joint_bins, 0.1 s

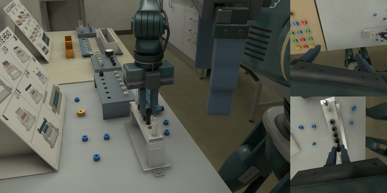R joints 114 2 -113 101 -68 65 -21, 359 55 124, 0 0 -100, -94 -34 0, 15. L joints 19 119 11 122 131 -99 33, 273 351 341, 0 0 -100, 0 -100 0, 110. Torso joints 410. Base. Camera 325 633 458, 7 -89 -46, -100 -7 0

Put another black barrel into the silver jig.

128 126 125 128 128 124 128 0 128 128 128 128 128 128 128 255 128 128 128 128
